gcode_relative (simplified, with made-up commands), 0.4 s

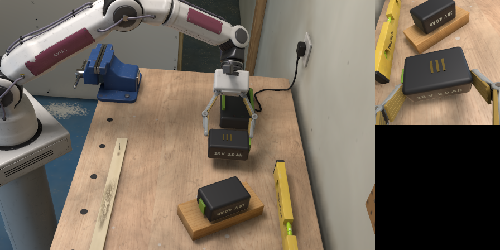R 451 -465 956, -53 -55 -65, -71 70 -1, 111. Camera -304 -1062 1804, 53 54 -65, 74 -67 5

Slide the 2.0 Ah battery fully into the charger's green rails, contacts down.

G91 G1 X0.4 Y-0.1 Z0.1 A0.0 B0.0 C0.0 S101.4
